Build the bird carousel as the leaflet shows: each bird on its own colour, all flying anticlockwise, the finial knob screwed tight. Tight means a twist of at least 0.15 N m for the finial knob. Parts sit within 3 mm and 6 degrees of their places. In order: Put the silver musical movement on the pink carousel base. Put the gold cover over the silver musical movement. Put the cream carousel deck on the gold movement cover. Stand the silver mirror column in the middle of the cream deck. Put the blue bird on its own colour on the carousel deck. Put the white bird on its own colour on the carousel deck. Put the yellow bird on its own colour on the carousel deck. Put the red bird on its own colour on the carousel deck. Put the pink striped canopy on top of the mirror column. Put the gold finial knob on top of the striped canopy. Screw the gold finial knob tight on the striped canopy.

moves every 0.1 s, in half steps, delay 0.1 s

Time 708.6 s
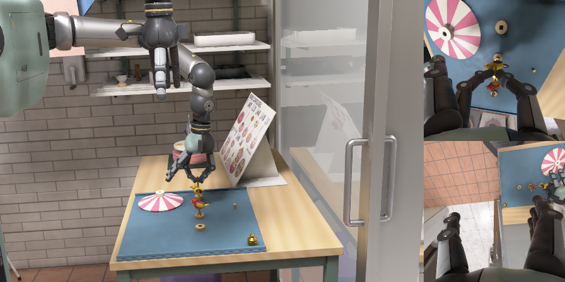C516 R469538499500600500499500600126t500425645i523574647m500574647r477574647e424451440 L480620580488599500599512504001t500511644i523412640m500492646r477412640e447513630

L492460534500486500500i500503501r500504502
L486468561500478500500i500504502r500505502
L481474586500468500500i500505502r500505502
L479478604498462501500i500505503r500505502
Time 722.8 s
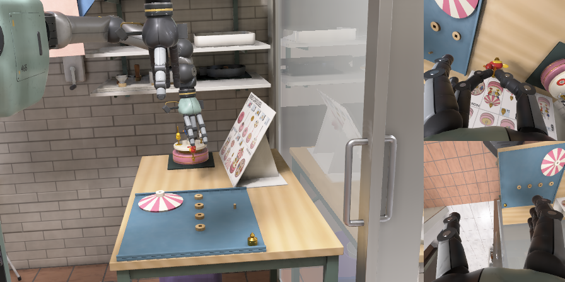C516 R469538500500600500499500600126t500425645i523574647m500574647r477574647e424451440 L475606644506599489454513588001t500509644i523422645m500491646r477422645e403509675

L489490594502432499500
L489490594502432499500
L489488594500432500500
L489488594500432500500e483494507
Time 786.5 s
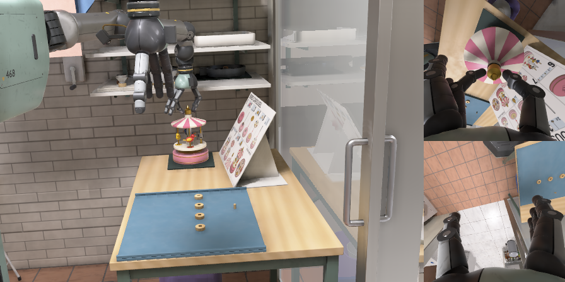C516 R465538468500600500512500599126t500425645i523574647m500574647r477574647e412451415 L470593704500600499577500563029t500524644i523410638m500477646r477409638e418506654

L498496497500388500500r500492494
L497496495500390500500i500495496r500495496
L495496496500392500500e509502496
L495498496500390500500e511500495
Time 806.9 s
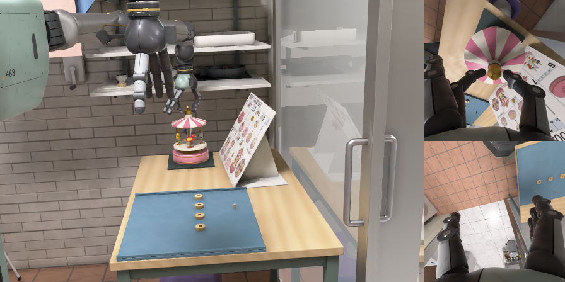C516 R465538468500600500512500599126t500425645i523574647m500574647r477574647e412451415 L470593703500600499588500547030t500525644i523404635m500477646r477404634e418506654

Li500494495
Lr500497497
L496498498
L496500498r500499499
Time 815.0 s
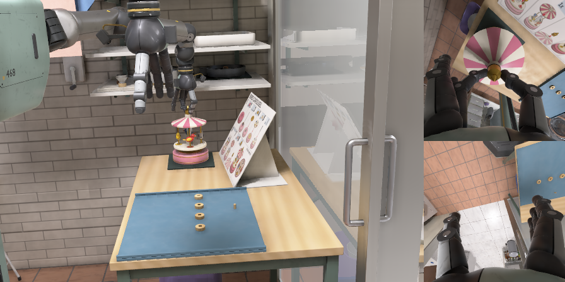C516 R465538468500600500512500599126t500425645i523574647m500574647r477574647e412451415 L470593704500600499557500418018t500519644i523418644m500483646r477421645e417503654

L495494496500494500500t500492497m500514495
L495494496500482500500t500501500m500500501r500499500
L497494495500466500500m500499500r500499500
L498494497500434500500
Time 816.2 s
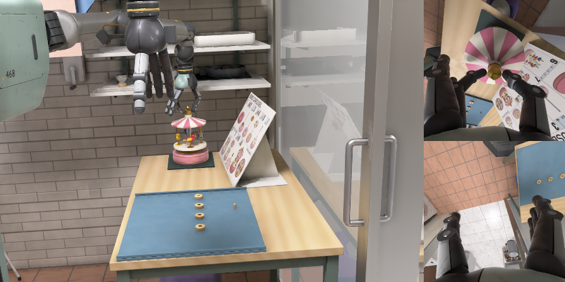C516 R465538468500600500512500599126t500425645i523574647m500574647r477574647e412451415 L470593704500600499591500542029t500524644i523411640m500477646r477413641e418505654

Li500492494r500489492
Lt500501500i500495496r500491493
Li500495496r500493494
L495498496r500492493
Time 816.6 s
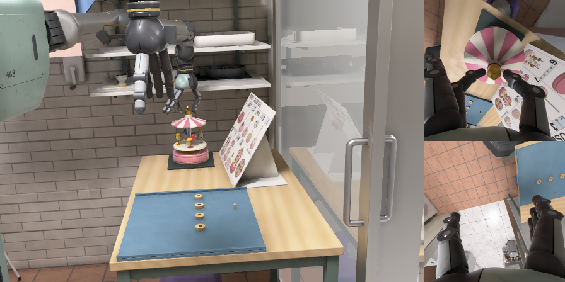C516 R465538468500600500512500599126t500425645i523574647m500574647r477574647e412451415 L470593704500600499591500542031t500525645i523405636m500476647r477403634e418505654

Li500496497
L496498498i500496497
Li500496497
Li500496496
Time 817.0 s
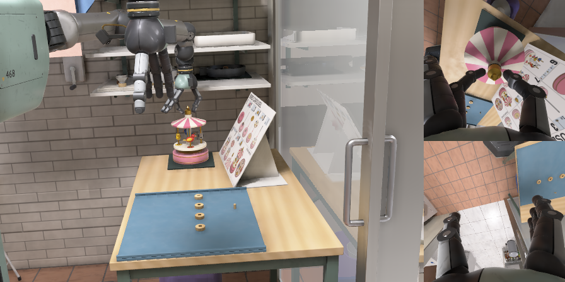C516 R465538468500600500512500599126t500425645i523574647m500574647r477574647e412451415 L470593704500600499591500542031t500525645i523401633m500476647r477400631e418505654

Li500496496
Lt500497500i500497497m500504500r500498498
Lt500493500m500507500
Lt500490500m500510500
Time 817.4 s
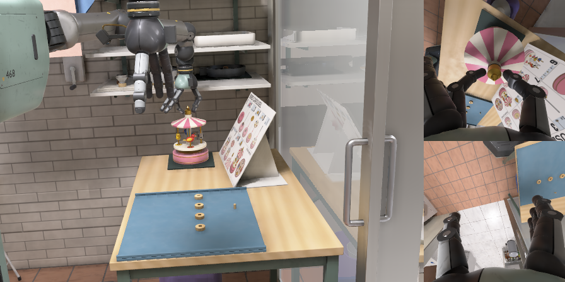C516 R465538468500600500512500599126t500425645i523574647m500574647r477574647e412451415 L470593704500600499591500542026t500523645i523398629m500479647r477400632e418505654

Lt500489500m500505500
Lt500495498i500501501m500510496
Lt500484492i500504504m500529485r500501500
Lt500474485i500506505m500544472r500503503
Lt500470483i500506505m500545470r500505504
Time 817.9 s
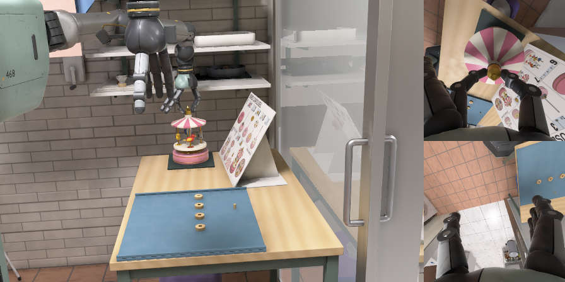C516 R465538468500600500512500599126t500425645i523574647m500574647r477574647e412451415 L470593704500600499591500542020t500520645i523399631m500482646r477402633e418505654

Lt500469483i500506505m500545469r500505504
Lt500470484i500506505r500505504
Li500507505r500505503
hold
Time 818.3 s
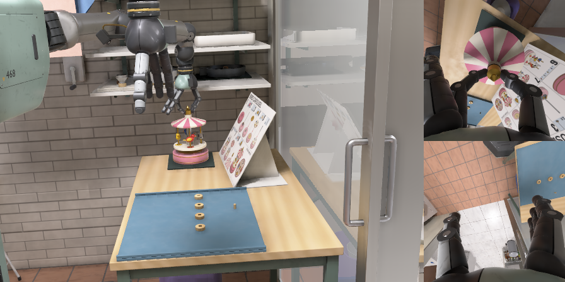C516 R465538468500600500512500599126t500425645i523574647m500574647r477574647e412451415 L470593704500600499591500542018t500518644i523406637m500482646r477408638e418505654

Lr500503502
Li500504502r500506503
Li500504503
L497492495i500505503r500504502
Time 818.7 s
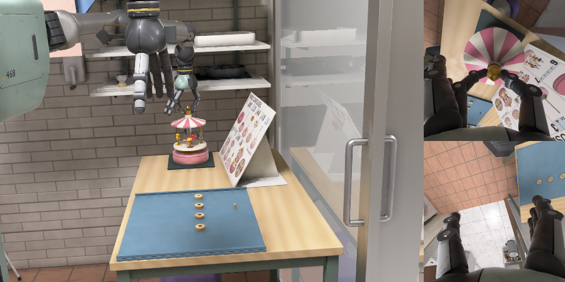C516 R465538468500600500512500599126t500425645i523574647m500574647r477574647e412451415 L470593704500600499591500542018t500518644i523413641m500482646r477416642e418505654

Lr500505502
Li500499499r500505502
Li500500499
Li500501500r500503501
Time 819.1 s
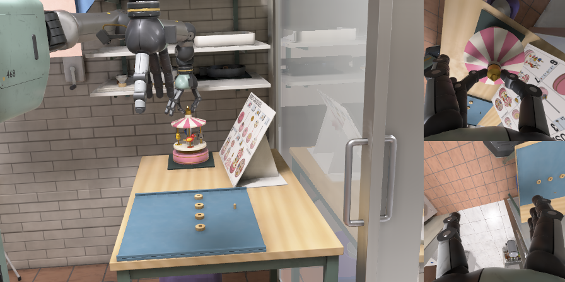C516 R465538468500600500512500599126t500425645i523574647m500574647r477574647e412451415 L470593704500600499591500542018t500518644i523416642m500482646r477421644e418505654

Lt500477489m500537479
Lt500492497i500499500m500514495r500499500
Lt500501500m500500501
Lm500499500
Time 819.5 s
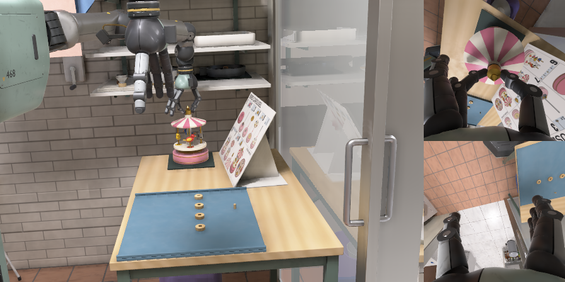C516 R465538468500600500512500599126t500425645i523574647m500574647r477574647e412451415 L470593704500600499591500542022t500521644i523415642m500481647r477420644e418505654

hold
Lt500500499m500500499
Lt500502499m500498499
Lt500507500i500494496m500494499r500493496
Lt500508501i500490493r500486492
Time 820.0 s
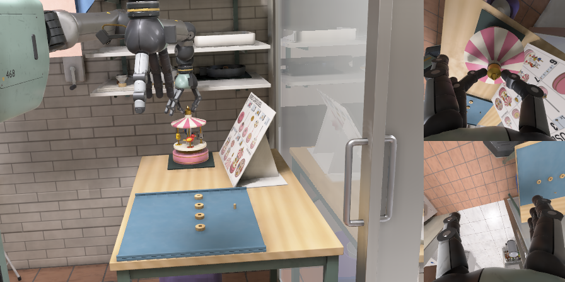C516 R465538468500600500512500599126t500425645i523574647m500574647r477574647e412451415 L470593704500600499591500542025t500522644i523415642m500479646r477420644e418505654

Lt500505501i500489492m500496500r500486492
Li500489492r500487491
Li500491493r500490492
hold
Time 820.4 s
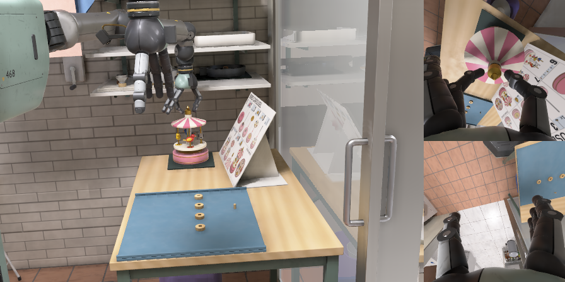C516 R465538468500600500512500599126t500425645i523574647m500574647r477574647e412451415 L470593703500600499591500542036t500528645i523402633m500474646r477404635e418505654

Lr500495496
Li500498498
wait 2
L496498498
L496500498i500497497
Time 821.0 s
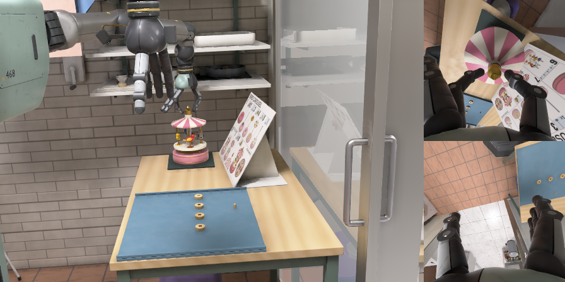C516 R465538468500600500512500599126t500425645i523574647m500574647r477574647e412451415 L470593704500600499591500542036t500528645i523399631m500474646r477397629e418505654

hold
hold
hold
L497496495500484500500i500498498
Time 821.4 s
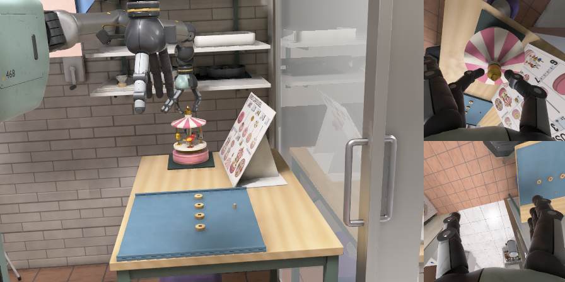C516 R465538468500600500512500599126t500425645i523574647m500574647r477574647e412451415 L470593704500600499590500543036t500528645i523399631m500474646r477398629e418505654

L497496495500462500500t500493498i500499499m500511497r500501501
L496496498500432500500t500499500i500498498m500501500r500500499
L496498498500406500500t500495499i500498498m500506499r500501500
L498498497501394502500t500501501i500496496m500497502r500499499
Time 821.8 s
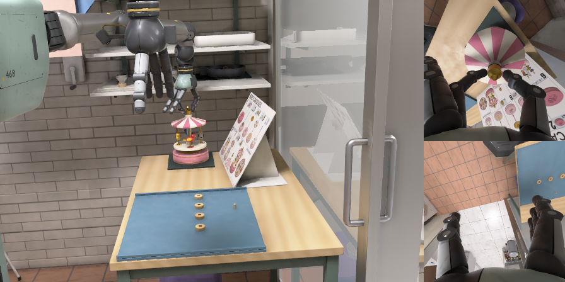C516 R465538468500600500512500599126t500425645i523574647m500574647r477574647e412451415 L470593704500600499562501579029t500525644i523400632m500479645r477400631e418506653

L495496496501388502500
L497496495500390500500i500496496m500497501r500497498
L495498496500390500500i500497498r500496497e507500495
L495498496500390500500r500498498
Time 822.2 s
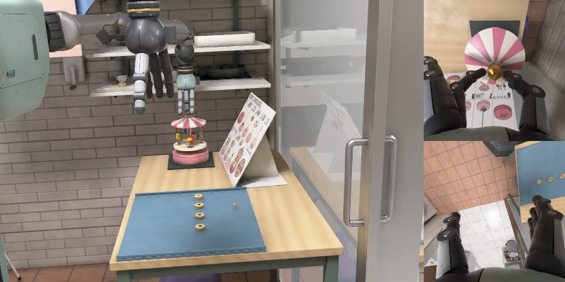C516 R465538468500600500512500599126t500425645i523574647m500574647r477574647e412451415 L470593704500600500483500599031t500526645i523400631m500477647r477399630e419507653

L497496495500388500500i500497497
L495498496500388500500i500499499r500499499e505502497
L498496497500392500500i500499499
L495496496500390500500e505500497
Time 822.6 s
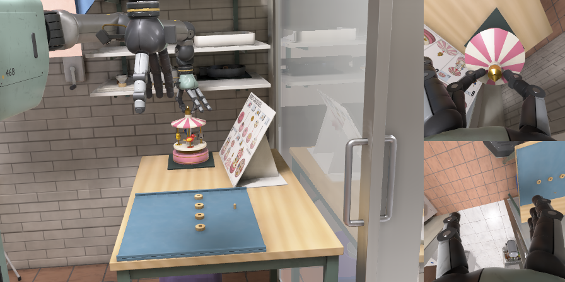C516 R465538468500600500512500599126t500425645i523574647m500574647r477574647e412450415 L470593704500600500410500544032t500526645i523397629m500476647r477399631e419507653

L497498495500388500500
L495496496500390500500e505500497
L497498495500390500500
L496496498500390500500e507498495
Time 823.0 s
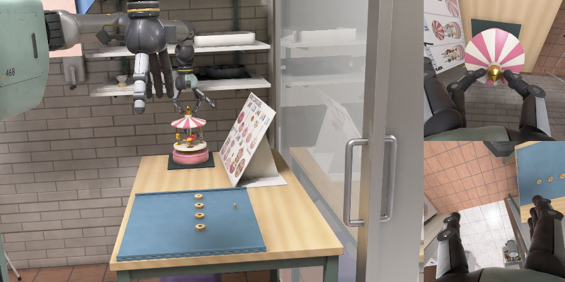C516 R465538468500600500512500599126t500425645i523574647m500574647r477574647e412451415 L470593704500600500404500473032t500526645i523397629m500476647r477399630e419507653

L495498496500390500500
L497496495499390498500
L496496498500390500500e508498494
L496498498500390500500
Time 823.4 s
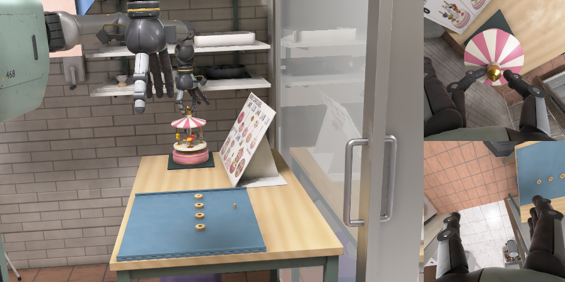C516 R465538468500600500512500599126t500425645i523574647m500574647r477574647e412451416 L470593704500600499455499410032t500526645i523397629m500476647r477399630e419507653

L499496496500392500500
L495498496500400500500
L497498495500414500500
L493498497500448500500
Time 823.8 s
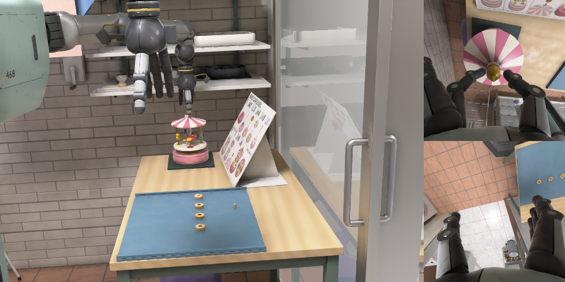C516 R465538468500600500512500599126t500425645i523574647m500574647r477574647e412451416 L470593704500600499528499404032t500526645i523397629m500476647r477399630e419508653

L498496497500482500500
hold
hold
L495498496500506500500t500498500m500502500
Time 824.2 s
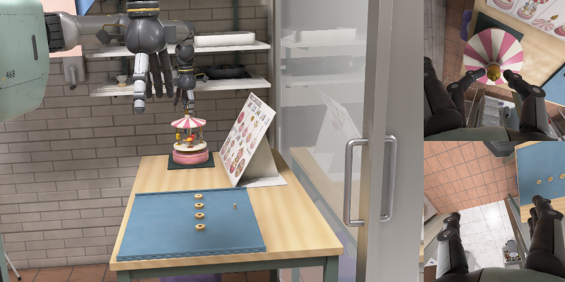C516 R465538468500600500512500599126t500425645i523574647m500574647r477574647e412451416 L470593704500600499536499407032t500526645i523397629m500476647r477399630e420508653

L495498496502520499500t500495500m500505500
L495496496502556499500t500495500
L495496496500590500500t500495500m500505500
L498498497500606500500t500495500m500499500
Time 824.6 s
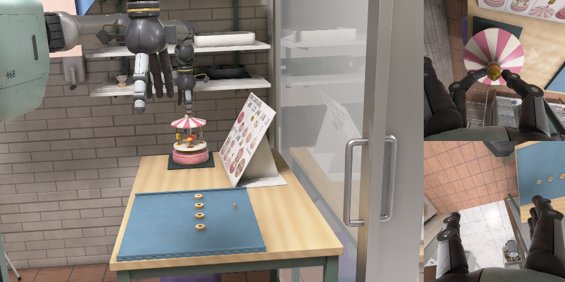C516 R465538468500600500512500599126t500425645i523574647m500574647r477574647e412451416 L470593704500600499497499400024t500521645i523397629m500480647r477399630e419508653

L499498496500612500500t500492497i500502502m500514495r500500499
L497496495500612500500t500480491i500506505m500532484r500502502
L495496496501610497500t500471484m500545471r500505504
L493496497501610497500t500470483i500506505m500544471r500506505e495492503
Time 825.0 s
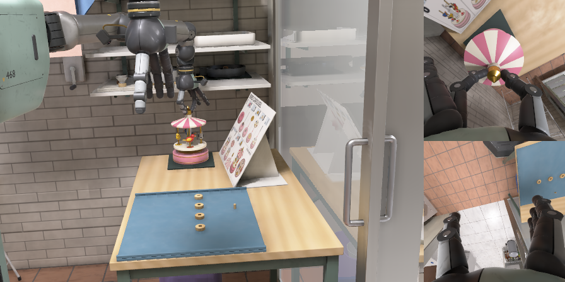C516 R466538468500600500512500599126t500425645i523574647m500574647r477574647e412451416 L470593703500600499424500435018t500519644i523402633m500482646r477402633e418507654

Re503500505 L493494497502610499500t500470484i500506505m500544471r500507505
L498496497500610500500i500506505r500507505e511490495
L497494495500610500500i500507505m500545471
L498494497502618499500r500505503
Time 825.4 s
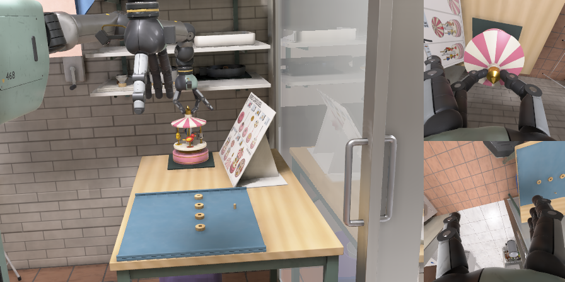C516 R465538468500600500512500599126t500425645i523574647m500574647r477574647e411452416 L470593703500600499401500511018t500518644i523408638m500482646r477410639e418505654

L499496498502614499500
L496494498500610500500i500503502m500545470r500504502
L496494498500610500500i500504502r500504502e515502494
L498494497502610499500r500505502
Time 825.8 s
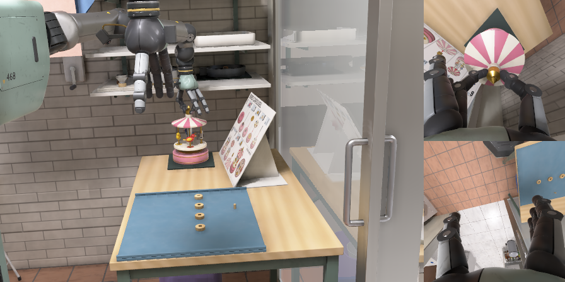C516 R465538468500600500512500599126t500425645i523574647m500574647r477574647e411451416 L470593704500600499442500582018t500518644i523413641m500482646r477415642e418504654

L497494495502612499500r500505502
L497494495500612500500i500504502r500505502
L497494495499610498500i500504502r500504502e512506492
L497494495499610498500
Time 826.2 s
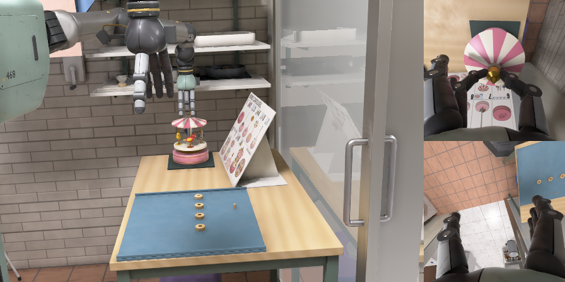C516 R465538468500600500512500599126t500425645i523574647m500574647r477574647e412451416 L470593703500600499523501597018t500518644i523417643m500482646r477421644e418504654

L495496496500610500500i500503501
L497494495502612499500
L497494495502612499500i500503501e504506495
L495494496500610500500
